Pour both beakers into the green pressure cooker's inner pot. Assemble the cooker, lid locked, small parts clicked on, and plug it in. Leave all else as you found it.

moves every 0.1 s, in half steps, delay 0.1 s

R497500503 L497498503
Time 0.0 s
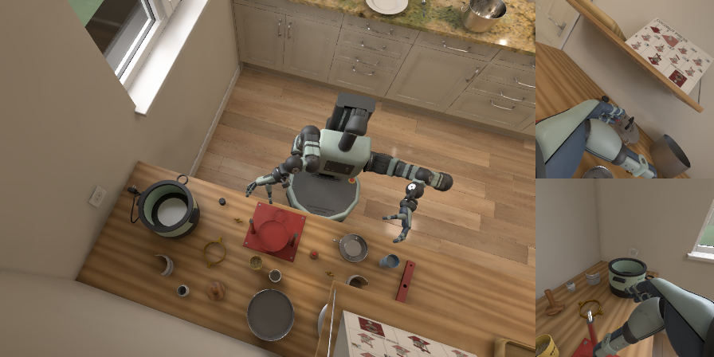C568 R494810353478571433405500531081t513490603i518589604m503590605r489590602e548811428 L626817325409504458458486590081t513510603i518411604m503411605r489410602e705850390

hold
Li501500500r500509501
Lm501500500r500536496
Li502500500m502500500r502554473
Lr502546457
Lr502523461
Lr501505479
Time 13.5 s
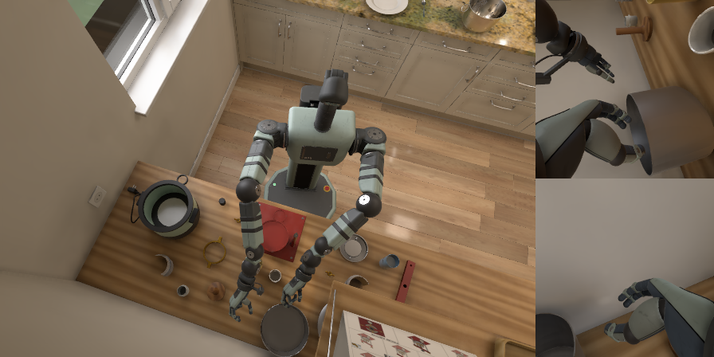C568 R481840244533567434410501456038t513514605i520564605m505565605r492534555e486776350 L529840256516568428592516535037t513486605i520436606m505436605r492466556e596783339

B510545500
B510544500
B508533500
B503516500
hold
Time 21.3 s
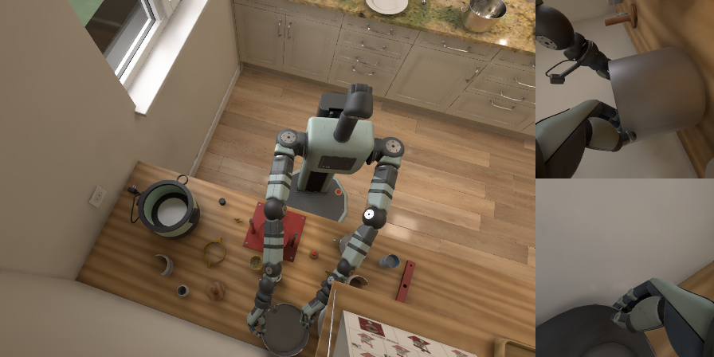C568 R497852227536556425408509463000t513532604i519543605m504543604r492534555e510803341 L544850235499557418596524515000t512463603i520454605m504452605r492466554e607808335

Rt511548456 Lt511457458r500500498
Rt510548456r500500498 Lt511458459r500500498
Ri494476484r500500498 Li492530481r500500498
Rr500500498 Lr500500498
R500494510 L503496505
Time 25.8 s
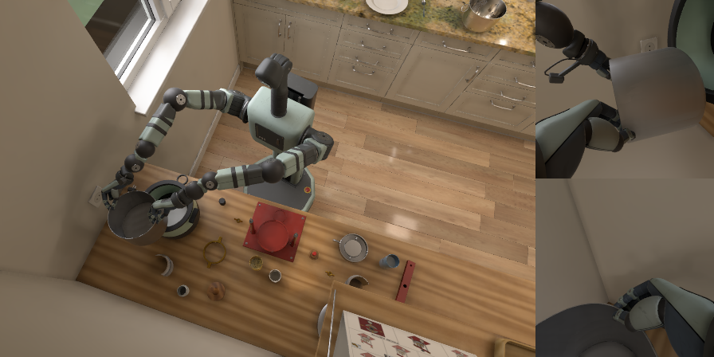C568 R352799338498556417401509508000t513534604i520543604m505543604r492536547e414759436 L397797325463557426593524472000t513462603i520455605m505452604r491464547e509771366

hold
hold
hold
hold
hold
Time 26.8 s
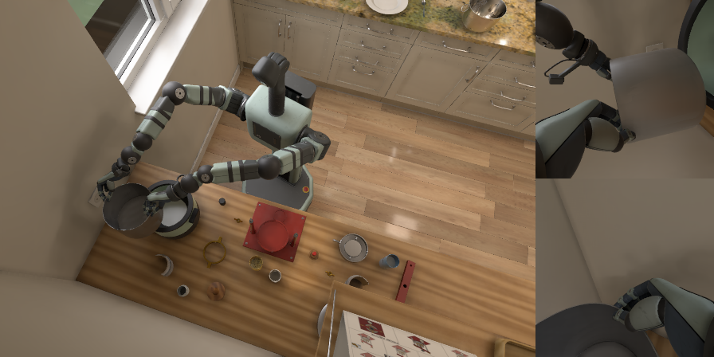C568 R349794346495556418401508511000t513534604i520543604m505543604r492536547e413757442 L394792332461557427592524470000t512462603i520455605m505453604r491464547e505768370

R552498556 L553500552500500500500
R551522555 L553522552t509458463i492530478
R550534547 L550534547e535488480
R546540535t508547458i494478486m498475480 L547542537500498500500e527498480
R541540529498496499500 L543542530e520500483
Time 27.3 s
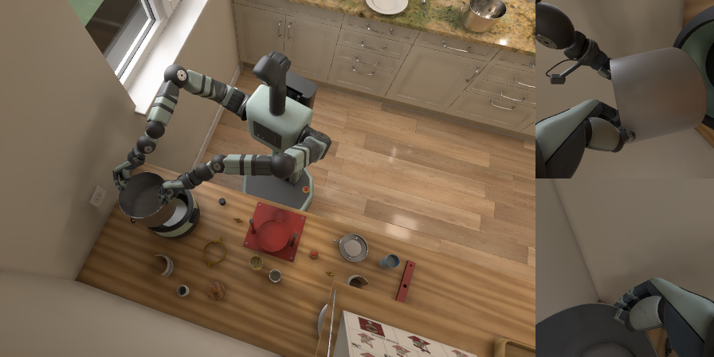C568 R361797358495556417401508511000t513534604i520543604m505543604r492536547e414751457 L406795344461557427592524469000t512462603i520456605m505453604r491464547e516759367

R532532521 L532534521
R520522517 L520526514
R511510509 L511514506
L506504502
hold
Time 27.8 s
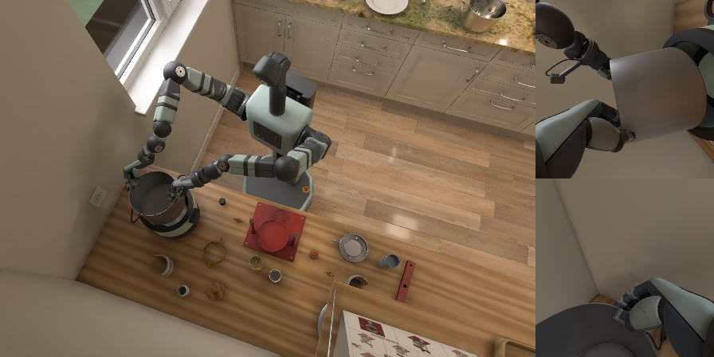C568 R366804362496556417401508510000t513534604i520543604m505543604r492536547e412751461 L411802348461557427592524470000t512462603i520456605m505453604r491464547e519759364

R504496501
hold
hold
L504498501
R504500501501498498500 L503502500
R504504501 L504506498503498500500
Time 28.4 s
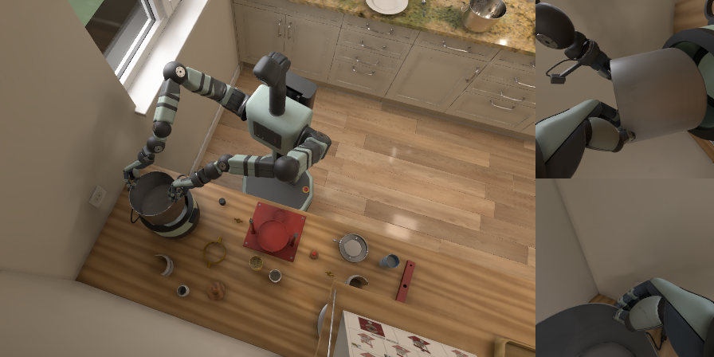C568 R366804362496556417401508510000t513534604i520543604m505543604r492536547e412751461 L411802348461557427592524470000t512462603i520456605m505453604r491464547e519759364

R504506498 L505510497
R504506498502498501500 L504510498
R503506500 L504510498502500501500t510459464i492531477
R504506501503500500500 L504508498
R504506501 L505508497
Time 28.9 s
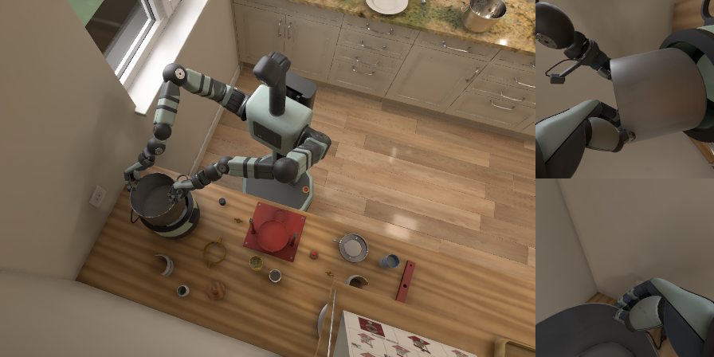C568 R366807361496557418401508510000t513534604i520543604m505543604r492536547e412752460 L411805348462558428592525471000t512463603i520456605m505453604r491464547e519760363

R504504501 L507508498501500498500
R504506501 L506508499
R503508503 L504508501
R503508503t507547458 L504510501
R503506503 L504508501
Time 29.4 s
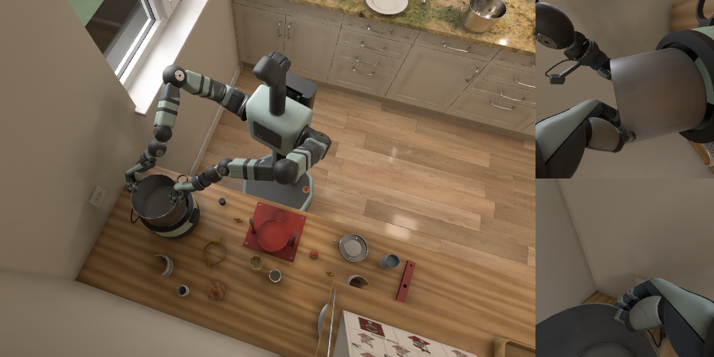C568 R366809361496558419401508511000t513534604i520543604m505543604r492536547e412752458 L411808347462559429592525471000t512463603i520456605m505453604r491464547e519761362

R505506504 L504508501
R505506504500498500500 L504508501
R505506504 L504508501
R503506503 L504508501
hold
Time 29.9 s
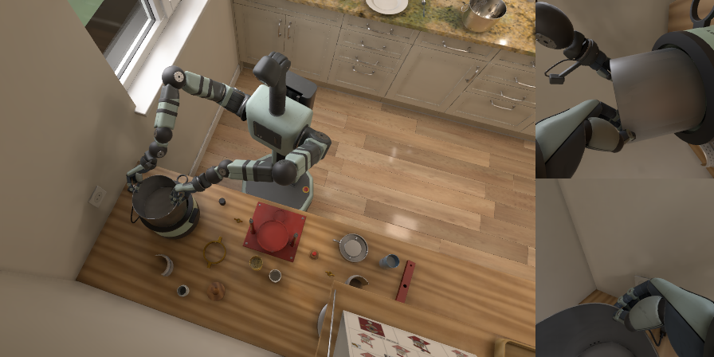C568 R366812361496558419401508511000t513534604i520543604m505543604r492536547e411753457 L411810347462559429592525471000t512463603i520456605m505453604r491464547e518762362

hold
hold
R502518501 L501516498
R502534501 L501534498
R499556502i494479487 L501552498e489532485
R491574495 L494568492501500498500
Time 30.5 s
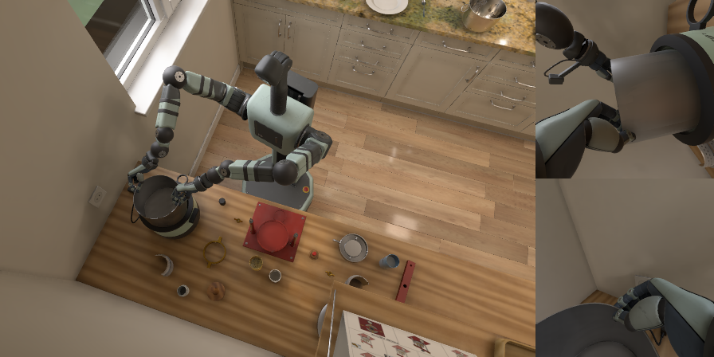C568 R368813362495557418401507510000t512534604i519542604m505543604r492536547e410754457 L412812348461558428592525471000t512463603i519456605m505454604r491464547e517764361

R485590490t511548455i494477484m498476481 L489578485m498523483
R486588489 L487578484t512455457i493526482m498523484
R486594491 L488586483
R486588489 L485582480
R483578486i495479486m498478484 L484576479
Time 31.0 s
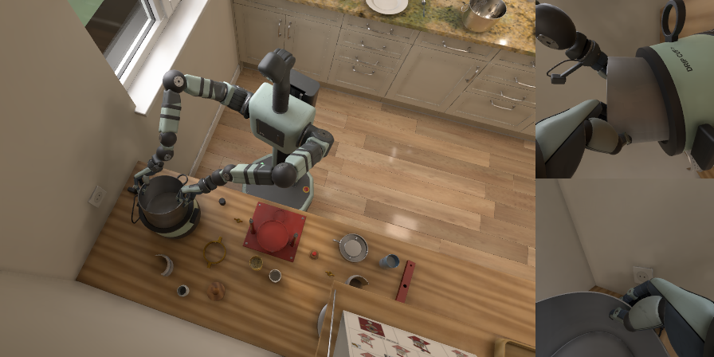C568 R369824363495556417401506510000t518532604i519540603m505541603r492536547e406760453 L414823350460556428592528471000t504463602i519458604m505454603r492464547e515770359

R478580482 L479580472
R478580479 L477584468
R476518482503500497500 L475518480503500497500
hold
hold
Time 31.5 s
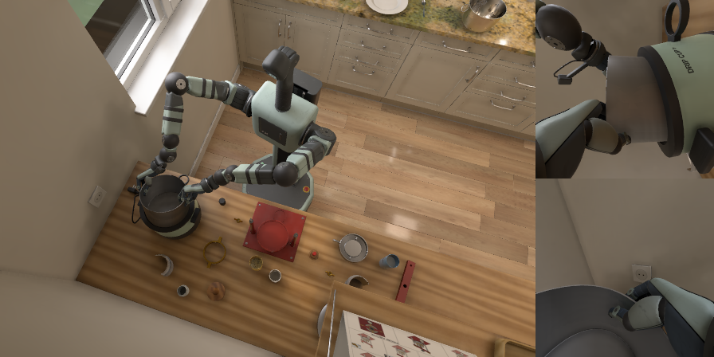C568 R369826363493556418401504511000t520533604i519541603m505542604r492536547e406761450 L415824351459555427591531472000t503463601i519458604m505454604r492463547e513771359

hold
hold
R484520492t504548456i495477485m498478482
hold
hold
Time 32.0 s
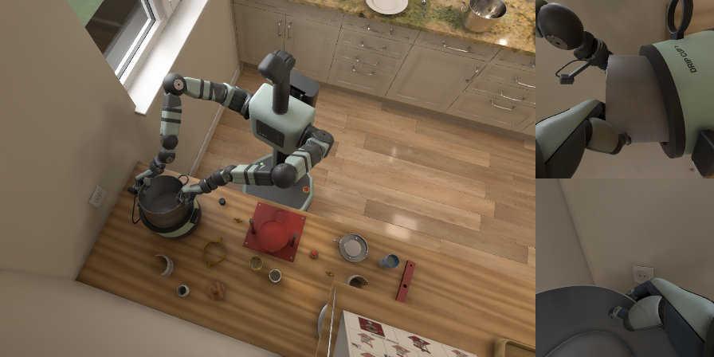C568 R369826362493556418401503511000t520533604i519541603m505542603r492536547e407760452 L414823350458555427591532472000t503463601i519458604m506454603r492463548e514770359

hold
hold
hold
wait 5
R482514493 L485528490
R485510493 L485524490
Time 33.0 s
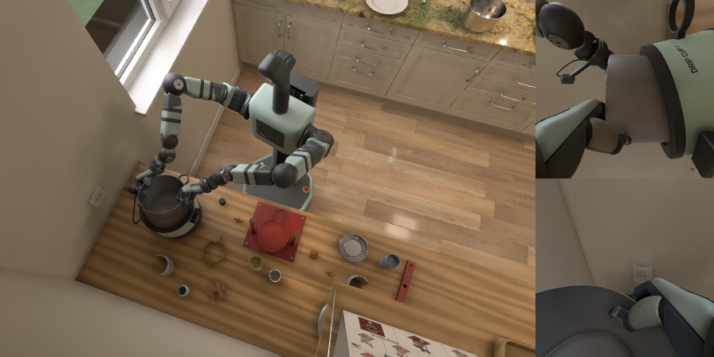C568 R369826362493556418401504511000t520533604i519541603m505541603r492536547e407760452 L414822350458554427591532472000t503463601i519459604m506454603r492463548e514770359

R484508492502500494500 L485520487504502493500
R485506490505500494500 L486520486509502492500
R486504489508500494500 L487520484512502492500
R486504489511498493500 L487522484512502492500
R485506487512498492500 L486522483513502490500
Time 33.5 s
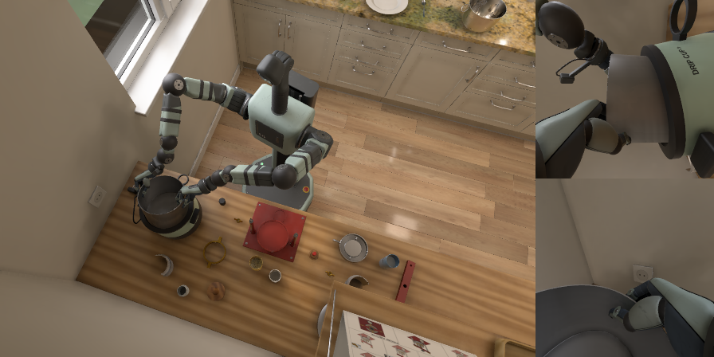C568 R369825361494560421401505512000t520533604i519541603m505542603r492536547e408759451 L413822349460559430591532474000t503463601i519458604m505454604r491463547e516769359

R485506487512500492500 L484522484515502492500
R485508487514500493500 L486522483515502492500
R485510487514500493500 L486524483515502492500
R485510487514500493500 L486524483515502489500
R485512487514502493500 L484526484515502489500e496518489
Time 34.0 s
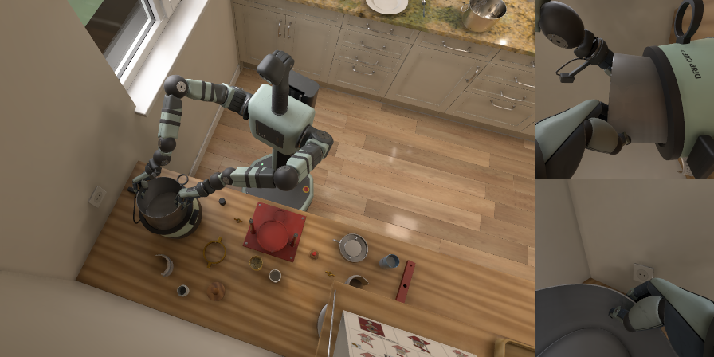C568 R368824359496568427401507512000t520533604i519541603m505541603r492536547e411757447 L413821346461567437592532478000t503463601i519458604m505454604r491463547e517769358

R483514489514502493500 L483528486513502490500e496520489
R483514489512500492500 L485528487513502490500
R485516493508500494500 L484530492
L483532496506502492500
R484518497
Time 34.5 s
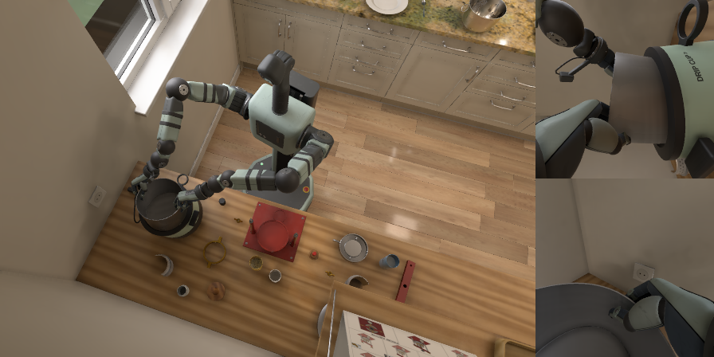C568 R368824358498574432401508512000t520533604i519541603m505541603r492536547e413756444 L413820344463573442593532480000t503462601i519459604m506454604r492463547e518770356

hold
L484534497
hold
hold
hold
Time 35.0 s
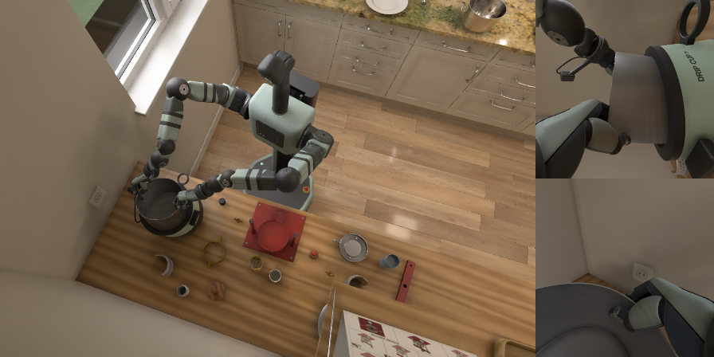C568 R368824358498574433401508512000t520533604i519541603m505541603r492536547e413756444 L413820344463573442593532481000t503462601i519459604m506454604r492463547e518770356

hold
Lt520457460
L484538497
hold
hold
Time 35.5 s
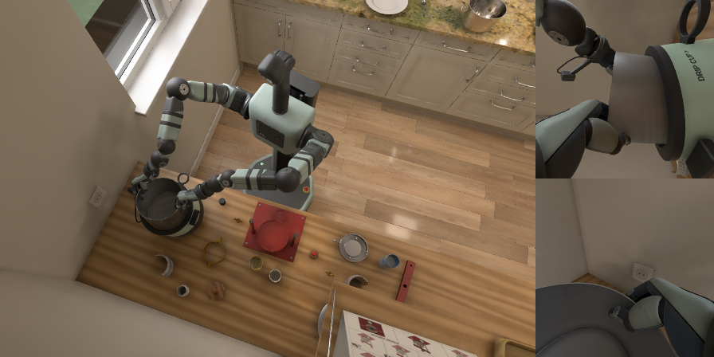C568 R368824358498574433401508512000t520533604i519541603m505541603r492536547e413756444 L413819344463573443593532481000t503462601i519459604m506454604r492463547e518770356

hold
hold
hold
hold
hold
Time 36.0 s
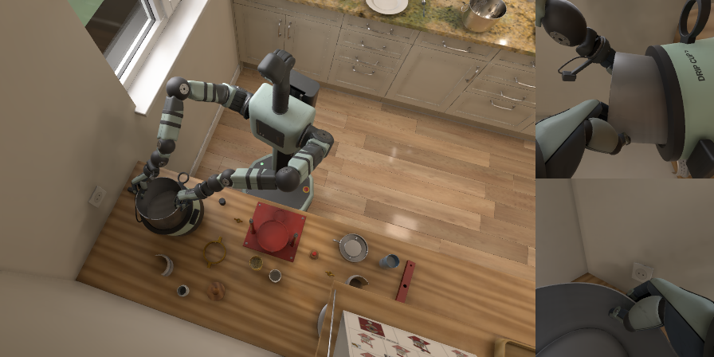C568 R368824359498574433401508512000t520533604i519541603m505541603r492536547e413756444 L413819345462573443593532481000t502462601i519459604m506454604r492463548e518770356

hold
hold
hold
hold
hold
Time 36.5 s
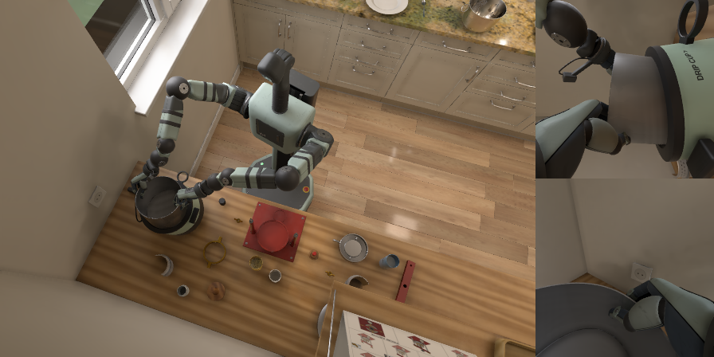C568 R368824359498574433401508512000t520533604i519541603m505541603r492536547e413756444 L412819346463573443593532480000t503462601i519459604m506454604r492463548e518770356

hold
hold
hold
hold
hold
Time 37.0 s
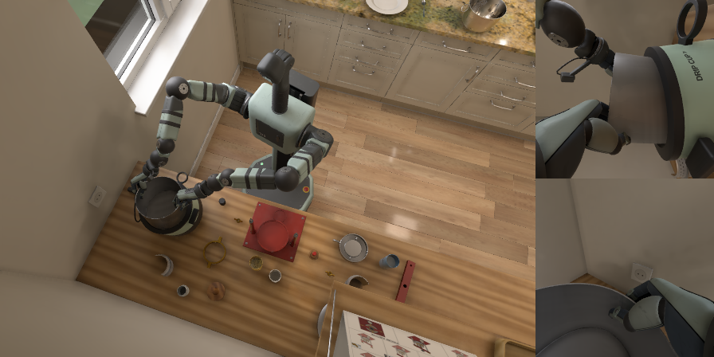C568 R368824359497574433401508513000t520533604i519541603m505541603r492536547e413756444 L412820346462573443593532480000t503462601i519458604m506454604r492463547e518771356

hold
hold
hold
hold
hold
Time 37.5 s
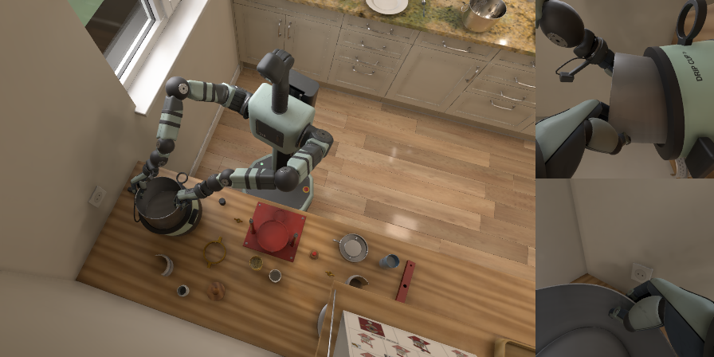C568 R367824359497574433401508513000t520533604i519541603m505541603r492536547e413756444 L412820346463573443593532480000t503462601i519458604m506454604r492463547e518771356

hold
hold
hold
hold
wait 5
Ri495477484m498479484
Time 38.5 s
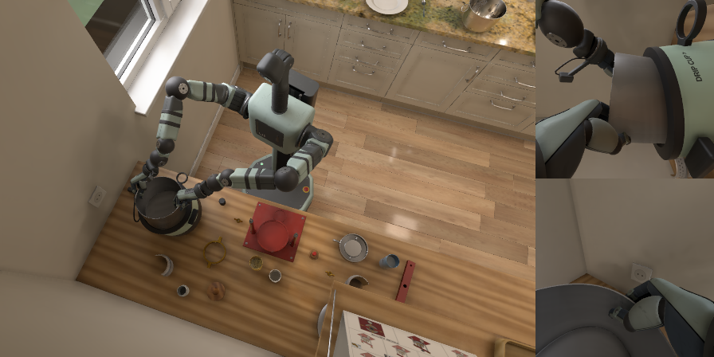C568 R367824359497574433401508513000t520533604i519541603m505541603r492536547e413756444 L412820346463573443593532480000t503462601i519458604m506454604r491463547e518771356

hold
hold
hold
hold
hold
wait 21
